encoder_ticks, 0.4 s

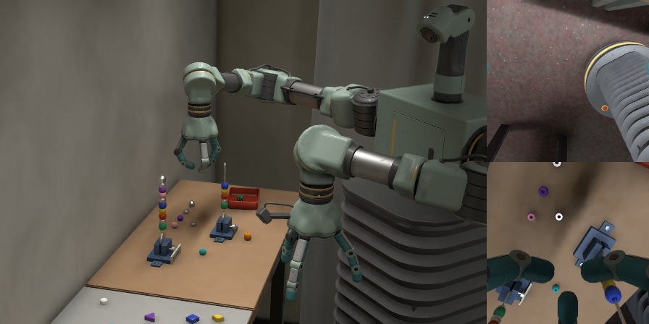R joints 77 83 -65 107 -133 128 23, 379 -492 167, -1 1 -100, -71 70 1, 26, tips 0 -21 132, 18 10 132, -18 10 132. L joints 103 36 -92 101 -117 114 -63, 495 169 202, 0 0 -100, 0 -100 0, 142, tips 0 82 147, 71 -41 147, -71 -41 147. Torso joints 328. Base. Camera 1225 1135 844, -49 -81 -34, -86 51 2
2920,2987,1310,3262,532,3499,2314,26,0,-21,132,18,10,132,-18,10,132,3216,2461,996,3195,721,3343,1332,142,0,82,147,71,-41,147,-71,-41,147,328,0,0,2048

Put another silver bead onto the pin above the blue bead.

2744,2978,1280,3210,604,3211,2422,26,0,-21,132,18,11,132,-18,10,132,3216,2461,996,3195,721,3343,1332,142,0,82,147,71,-41,147,-71,-41,147,328,0,0,2048
